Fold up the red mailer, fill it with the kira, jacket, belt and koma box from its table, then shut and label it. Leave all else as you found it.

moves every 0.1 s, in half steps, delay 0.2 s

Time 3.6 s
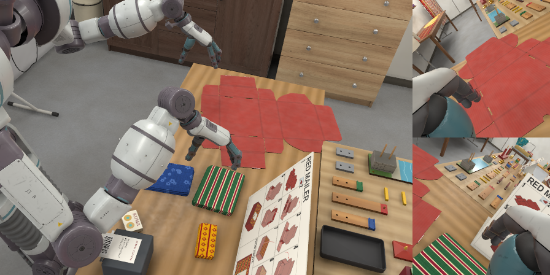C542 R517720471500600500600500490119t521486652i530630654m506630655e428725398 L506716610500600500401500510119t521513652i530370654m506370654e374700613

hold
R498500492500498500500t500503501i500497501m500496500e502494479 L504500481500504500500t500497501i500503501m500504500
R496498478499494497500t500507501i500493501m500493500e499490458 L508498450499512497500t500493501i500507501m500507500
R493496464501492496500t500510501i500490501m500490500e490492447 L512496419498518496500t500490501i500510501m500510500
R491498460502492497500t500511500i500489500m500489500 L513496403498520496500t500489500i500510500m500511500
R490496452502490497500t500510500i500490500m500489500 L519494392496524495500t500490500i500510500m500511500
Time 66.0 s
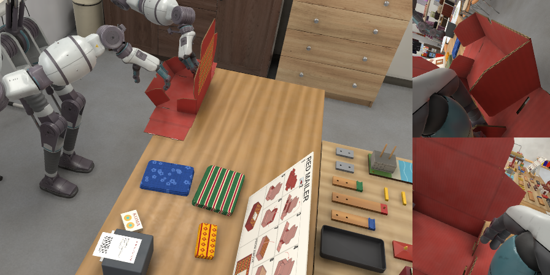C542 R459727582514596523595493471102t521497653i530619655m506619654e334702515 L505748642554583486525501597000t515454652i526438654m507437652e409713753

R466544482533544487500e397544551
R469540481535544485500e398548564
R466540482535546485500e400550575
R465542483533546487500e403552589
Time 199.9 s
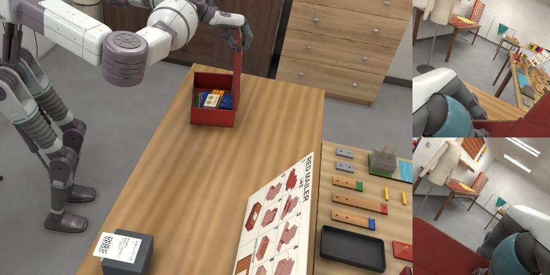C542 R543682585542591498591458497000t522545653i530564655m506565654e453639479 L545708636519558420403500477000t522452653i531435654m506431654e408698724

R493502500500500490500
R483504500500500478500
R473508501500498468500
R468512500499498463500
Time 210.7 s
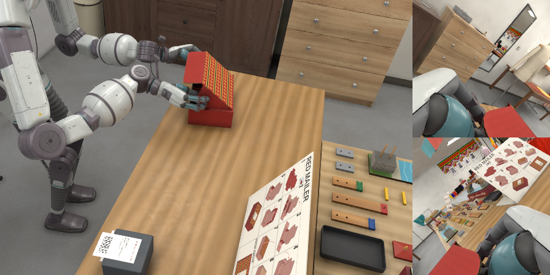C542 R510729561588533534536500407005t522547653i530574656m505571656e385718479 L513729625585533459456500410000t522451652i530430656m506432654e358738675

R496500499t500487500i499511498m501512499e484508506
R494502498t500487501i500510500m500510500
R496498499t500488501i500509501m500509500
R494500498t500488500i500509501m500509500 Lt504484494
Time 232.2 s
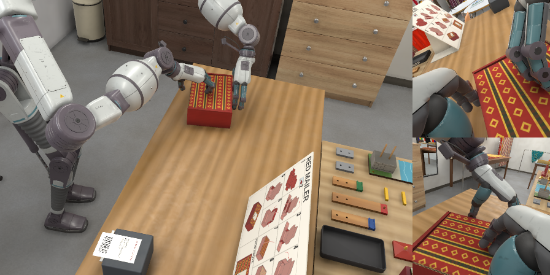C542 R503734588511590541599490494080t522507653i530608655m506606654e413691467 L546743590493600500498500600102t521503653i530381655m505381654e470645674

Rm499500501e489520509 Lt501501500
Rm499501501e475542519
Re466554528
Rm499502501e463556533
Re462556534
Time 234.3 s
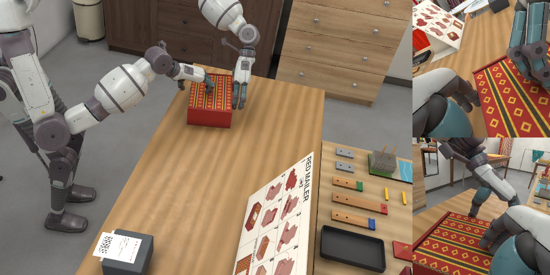C542 R503734589511590542599490495080t522507653i530608655m505608655e381733510 L547743590493600500498500600100t521502653i530383655m505382654e470644674

R434446423496504492500t500510500i500489500m500488500 L499490497t500489500i500511500m500511500
R428472400493506488500t499509500i500489500m500489500 L498488499t500489500i500511500m500511500
R430492386490506486500t499509500i500495500m500494500 L503484499t500489500i500511500m500511500
R432496380490506486500t500509500i500495500m500495500 L504482501t500490500i500511500m500511500
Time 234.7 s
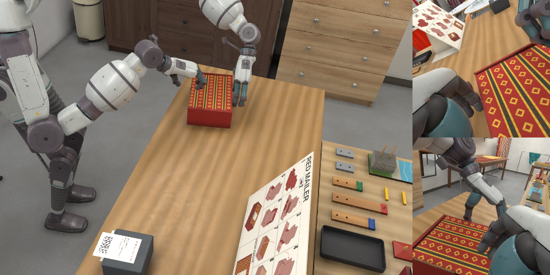C542 R494725580514591540599488493055t522519654i530595655m506594655e375732504 L547741590493600500498500600075t521490653i530395655m505395654e470643674

R433498382490506486500t500500499m500498500 L506480499t500491500i500511500m500511500
R433498382490506486500t501505499i500492499m500495499 L503478499t500491500i500511500m500511500
R432498383490506486500t500502500i500498500m500499500 L503474499t500491500i500505500m500505500
R431498382490508486500t500504500i500498500m500499500 L502472501t500491500i500505500m500505500
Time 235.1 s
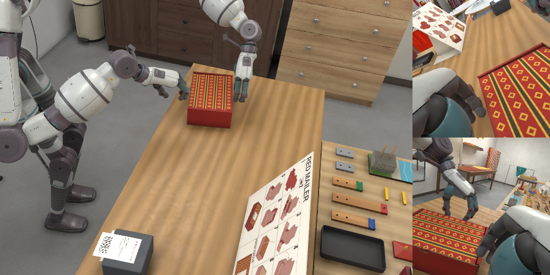C542 R481723556525591533597477490038t521528653i530587655m506586655e351727486 L548737590493600500498500600049t521478653i529409655m505409654e470641675

R431498385489508488500t500510498i500495499m500498499 L502468504t500500499m500501500
R434498387489506488500t499500500i500501500m500501500 L500470507500502500500t500495499i500507499m500505499
R436500388490506486500t500499500e370414467 L496472509t500499500i500501500m500502500
R436500388489506485500t500496501 L492474512t500499500i500501500m500501500
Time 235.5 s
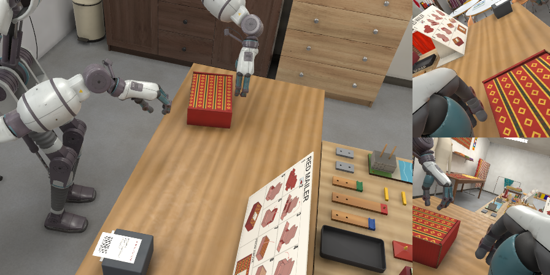C542 R467722532535590526594467487031t522532653i530583654m506584654e324714472 L548731590493600500498500600032t521468653i529417655m506416654e471638676

R434500387489508485500 L490472515501500498500t500502501i500498501
R434500384490508486500 L486476517t500501500i500499500
R432500383490508486500 L484480520499502497500t500494499i500504499m500502499e493474532
R433500382489508485500 L483480522t500498500i501500500m500501500
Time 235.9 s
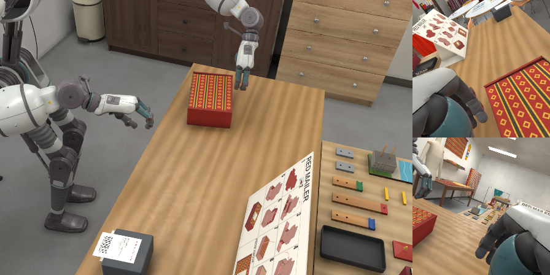C542 R455721509545587518589457487033t521531653i530585654m506585654e298696467 L547725592494600500499500600030t521468653i529419655m506418654e470633680

R432502380489508485500 L483480522i500499500
R432502380490508486500 L481484521500502500500t500501501m500499501
R432502380490508486500 L481482521499502497500i500499500
R433502379489508485500 L481482521
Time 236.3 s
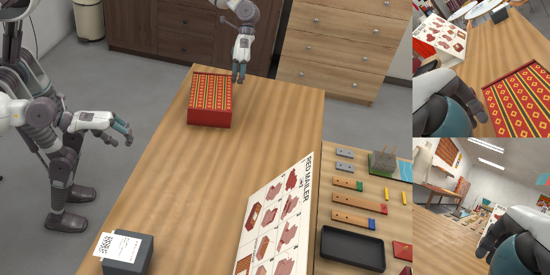C542 R442720485555583510583447486033t521531653i530585654m506585654e277678469 L543721596496600500499500600027t521466653i530419654m506418654e468628687

R432502380489508485500 L480482522500502500500
R433500382490508486500 L483482522500502500500
R433502382490510486500e466474528 L484482520499502497500
R432502380490510486500e474486528 L483486518
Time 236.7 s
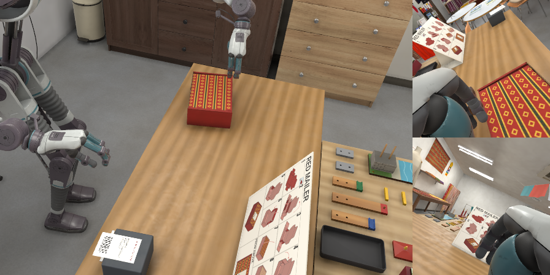C542 R429719460564577502577437486033t521531653i530585654m506585654e265663472 L539718601497600500501500600028t521466653i530418654m505418655e466625694

R433504379490508483500 L483486518
R438506378490508483500 L489484516
R458524381489508480500 L489490512500502500500
R492546388489508478500 L490494510
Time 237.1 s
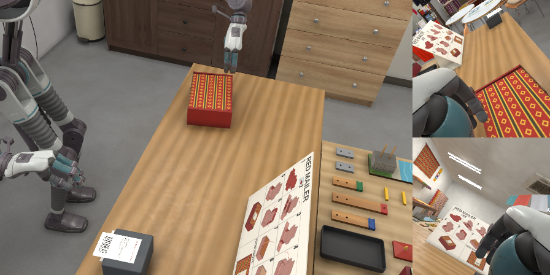C542 R416718436571570494569428487033t521531653i530585654m506585654e260658476 L536714604499600500501500600028t521466653i530418654m505418655e463621700

R531568405491506474500 L492494509
R564582435493504475500 L495494507500500500500
R575578464495502479500 L495496507
R565558484496502488500 L495494507
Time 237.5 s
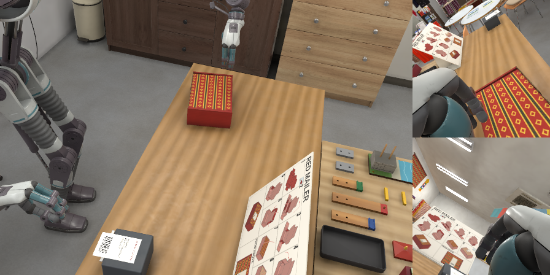C542 R413725413581557486556418490033t521531653i530585654m506585654e267671475 L534712607499600500502500600028t521466653i530418654m505418655e462620703

R541534494497502493500 L495496507
R517514500 L497496505
hold
hold
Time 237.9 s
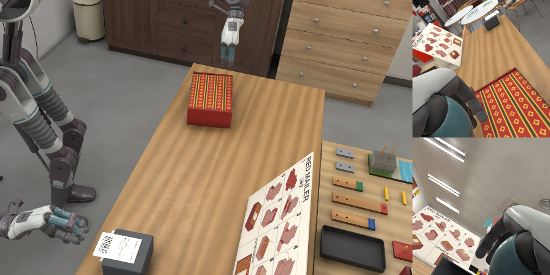C542 R426737408587547484546412492033t521531653i530585654m506585654e282689473 L533711608499600500502500600028t521466653i530418654m505418655e461619705

L500500500501500498500
R500502500
hold
R504502501t500503500i500498500m500497500
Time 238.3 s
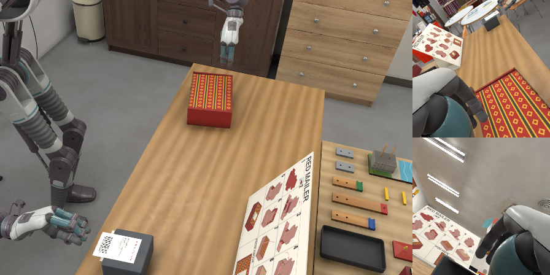C542 R426737408587547484546412492033t521531653i530585654m506585654e283690474 L533711608500600500502500600028t521466653i530418654m505418655e461619705

R518502498t500505500i500496500m500495500
R532506495i500496500m500495500
R542508495t500504500i500496500m500495500 L501500498
R545510494t500503500i500496500m500495500
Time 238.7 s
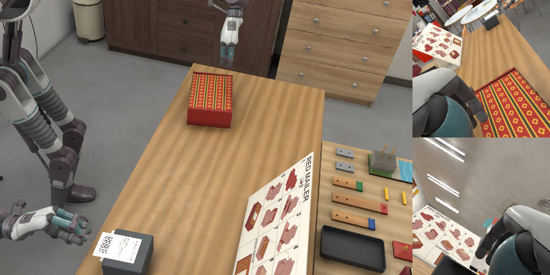C542 R427737408587547484546412492029t522533653i530583654m506583654e284691473 L533711608500600500502500600028t521466653i530418654m505418655e461619705

R542506495t500503500i500496500m500495500
R536504493t500503500i500495500m500495500
R531502494t500504500i500495500m500495500
R522500496i500495500m500495500
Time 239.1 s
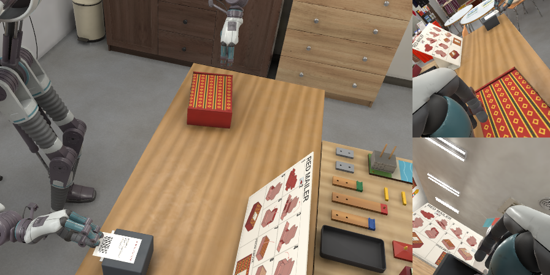C542 R436739407587547484546412492019t522538653i529578654m506577655e290694471 L533711608500600500502500600028t521466653i530418654m505418655e461618705

R511500498t499504500i500495500m500495500
Rt499504500i500495500m500495500
R500500500t500504500i500495500m500495500
Rt500504500i500495500m500495500
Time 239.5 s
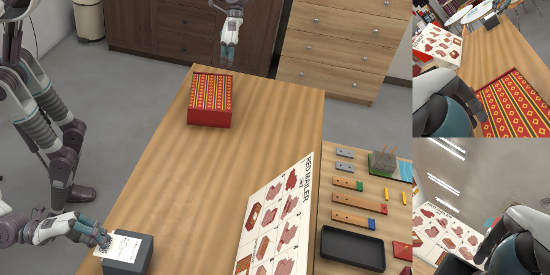C542 R441739406587547484546412492009t522542653i529572655m506571655e294695469 L533711608500600500502500600028t521466653i530418654m505418655e461618705

Rt500504500i500495500m500499500
Rt500505500i500499500m500500499
Rt500503499i500497499m500497498
Rt501506498i500494498m501494498
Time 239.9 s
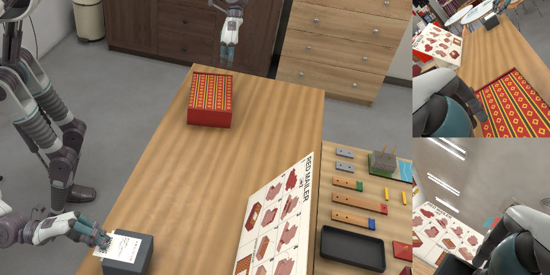C542 R441739406587547484546412492002t521544654i530568655m505568656e294695469 L533711608500600500502500600028t521466653i530418654m505418655e461619705

Rt501510496i500491496m501493497
Rt502511496i500491496
hold
Rm500494498
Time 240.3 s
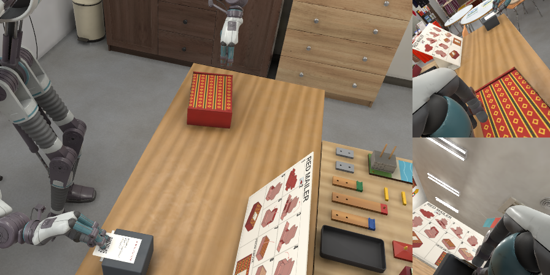C542 R441739406587547484546412492000t521546653i530567655m506567655e294695469 L533711608500600500502500600028t521466653i530418654m505418655e461619705

R500504500502500501500
hold
Re500506507
Re504524522
Re507538536
Re509544543
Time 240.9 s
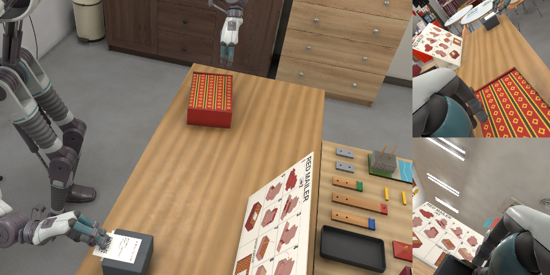C542 R441739406587546484546411492000t521548652i530566654m506566655e294696470 L533711608500600500502500600028t521466653i530418654m505418655e461619705

Re512544542
Re515544542
Re518544544
Re521544544
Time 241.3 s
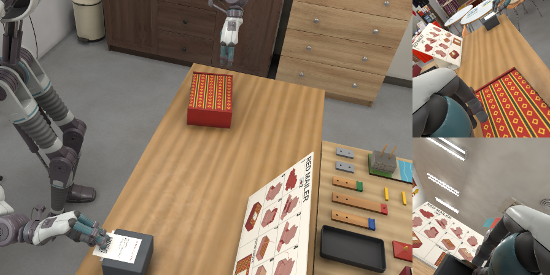C542 R441739406587547484546412492000t521548652i530566654m506566655e296704477 L533711608500600500502500600028t521466653i530418654m505418655e461619705

Re524542543
Re527542543
Re533542544
Re534540545
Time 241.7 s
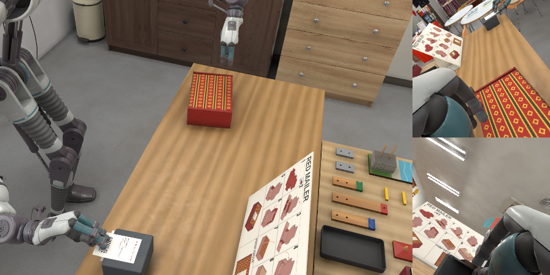C542 R441739406587547484546412492000t521548652i530566654m506566655e300713486 L533711608500600500502500600028t521466653i530418654m505418655e461619705

R498504499e535538544
R490496500e515522532
R478482504
R451458508
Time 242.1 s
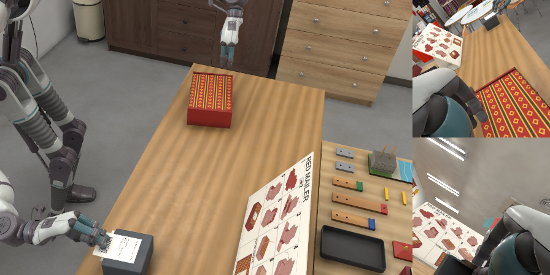C542 R441739406587547484546412492000t522548652i530566654m506566655e307721495 L533711608500600500502500600028t521466653i530418654m505418655e461618705

R428438516
R440430541
R470434569
R509452596
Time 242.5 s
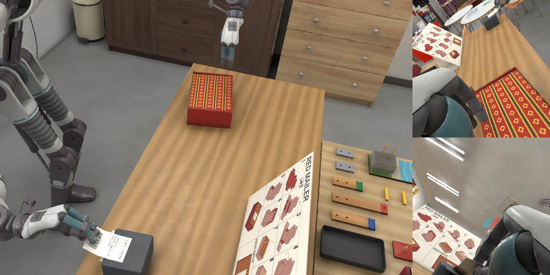C542 R433732407587547484547412492000t522548652i530565654m506564654e299718498 L533711608500600500502500600028t521466653i530418654m505418655e461619705

R538470611499498497500e478506550
R552480616499496497500e492512548
R553480617e494510540
R551478617500496500500e492506533
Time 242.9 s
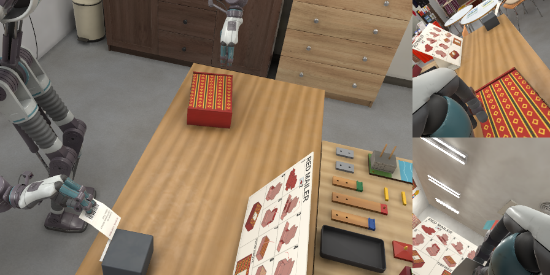C542 R432721425587547484547412492000t522548652i530565654m506564654e288715506 L533711608500600500502500600028t521466653i530418654m505418655e461619705

R551482617500496500500e494506527
R552480618e497504522
R552480618501496498500e500504517
R551480617e503504509
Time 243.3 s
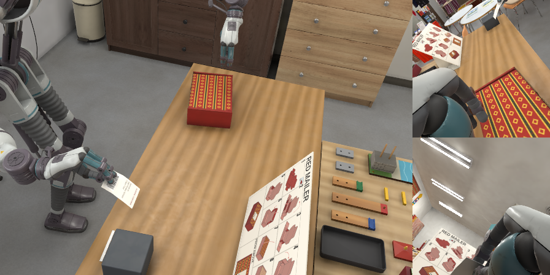C542 R442718449587547486547412493000t522548652i530565654m506564654e286717513 L533711608500600500502500600028t521466653i530418654m505418655e461619705

R552482616500496500500e506506502
R553480617500496500500e512506493
R553478617e518508488
R551482617500496500500e522510481
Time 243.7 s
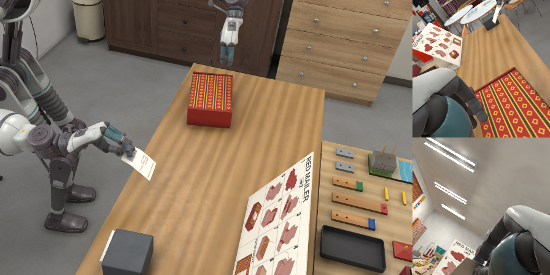C542 R453714473587547487547412493000t522548652i530565654m506564654e287718516 L533711608500600500502500600028t521466653i530418654m505418655e461619705

R552482616
R553486617500494500500
R555488615
R556494616e561532496
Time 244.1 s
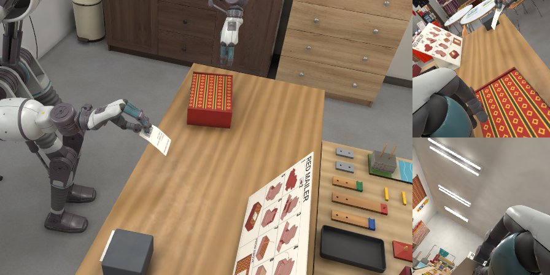C542 R464710497587547488547412494000t522548652i530565654m506564654e292720513 L533711608500600500502500600028t521466653i530418654m505418655e461619705

R559496616501496498500e569536506
R560502614e574540519
R560508614500496500500e577540533
R563512613502496501500e579538537
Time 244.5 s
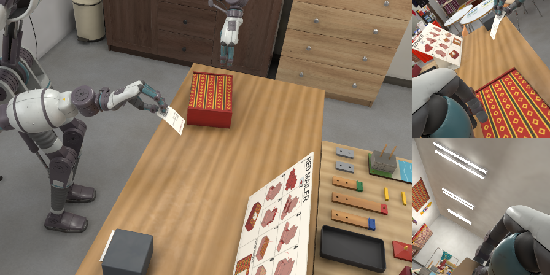C542 R475708521588547490547412495000t522548652i530565654m506564654e304726513 L533711608500600500502500600028t521466653i530418654m505418655e461618705

R563512613502496501500e585532522
R561514612500496500500e591526502
R562516611500496500500e594522497
R565514610500496500500e603518495
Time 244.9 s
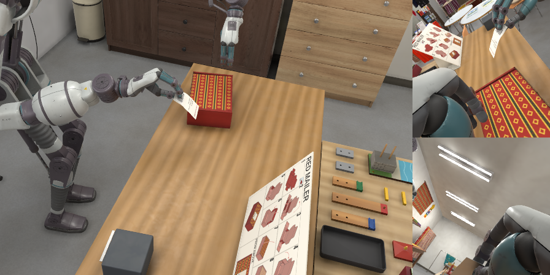C542 R488710545588547492547412495000t522548652i530565654m506564654e320734521 L533711608500600500502500600028t521466653i530418654m505418655e461618705

R564512612502494501500e608514494
R561514610e612510489
R557514604e609506497
R548510586500496500500e594500497
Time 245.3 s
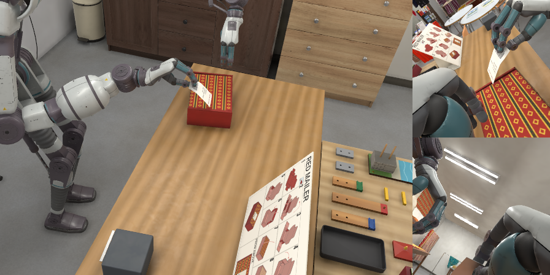C542 R501713568588547493546412497000t522548652i530565654m506564654e341738521 L533711608500600500502500600028t521466653i530418654m505418655e461618705

R535508565e565500511
R520506535e531500511
Re510500507
hold
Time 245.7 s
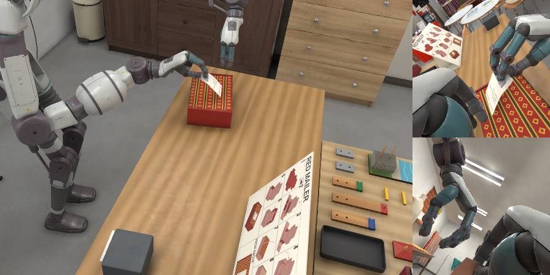C542 R511716586588547494547412498000t522548652i530565654m506564654e359739522 L533711608500600500502500600028t521466653i530418654m505418655e461619705

R498500499
hold
R503506499e507498490
R507516500e514496483 L500502500
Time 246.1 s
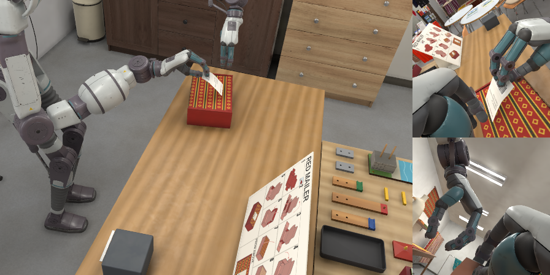C542 R511716587588547495547412498000t522548652i530565654m506564654e361739523 L533711608500600500502500600028t521466653i530418654m505418655e461619705

R510524500e512496486 L496508488
R510528500e508498496 L492514473
R503528499501500503500 L488520458
R497528501 L486524454
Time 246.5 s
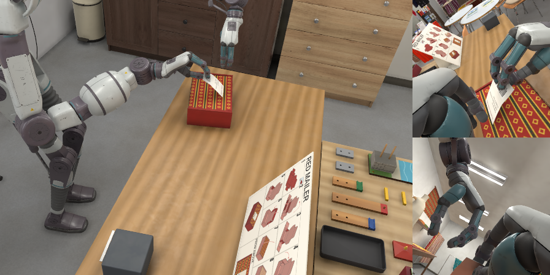C542 R512719588588547495547412498000t522548652i530565654m506564654e362739521 L533711608500600500502500600028t521466653i530418654m505418655e461619705

R493524500501500506500 L485526451
R490522500500500507500 L484526453
R490520500500500507500 L485526451
R490522500500500507500 L487526452
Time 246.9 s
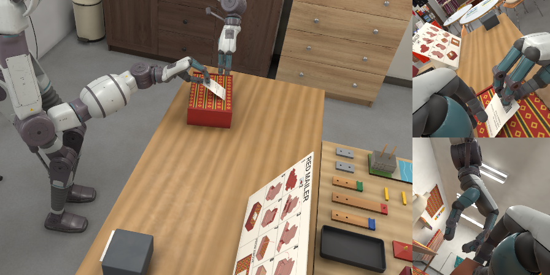C542 R512724587587549495549413497000t522548652i530565654m506564654e361739521 L530716599500600501502499600028t521466653i530418654m505418655e464620700

R490520500500500507500 L487524455
R490516500501500506500 L490520462
L493510475
R497504501501500503500
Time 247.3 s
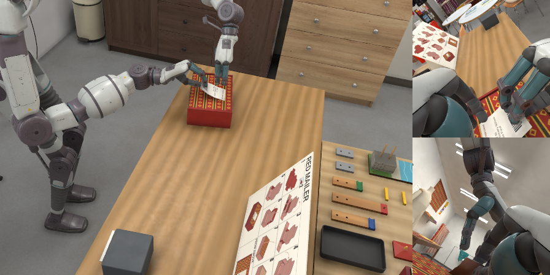C542 R510729588585553495553415498000t522548652i530565654m506564654e359739521 L527721589500600501502499600028t521466653i530418654m505418655e466623693

hold
hold
hold
hold
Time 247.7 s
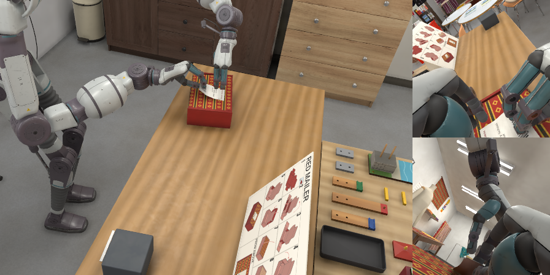C542 R509730588584555495555416497000t522548652i530565654m506564654e358739521 L527722586500600501502499600028t521466653i530418654m505418655e467623691

R501498498
hold
hold
hold
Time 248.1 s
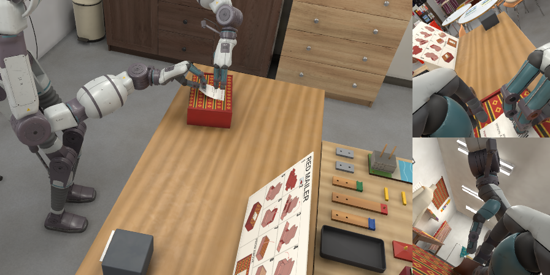C542 R509730588584555495555416497000t522548652i530565654m506564654e358739521 L527723586500600500502500600028t521466653i530418654m505418655e467623691

L500514500
L500528500
L500542500
L500544500
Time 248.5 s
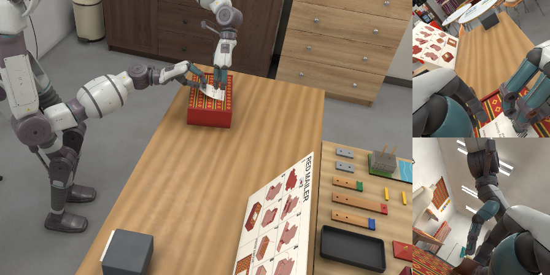C542 R509730587584555495555416497000t522548652i530565654m506564654e358739521 L527724586500600500502500600028t521466653i530418654m505418655e467623691

L500540500
L498534499
L500520500
hold
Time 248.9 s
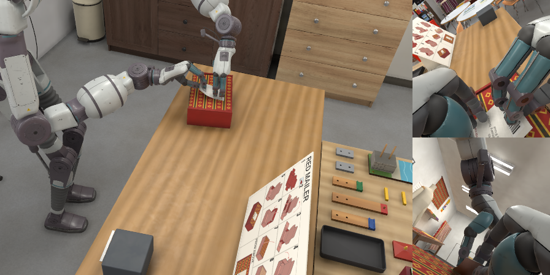C542 R509730587584555495555416497000t522548652i530565654m506564654e358739521 L526733586500600500502500600028t521466653i530418654m505418655e468629690

hold
L500506500
L500510500
L500516500
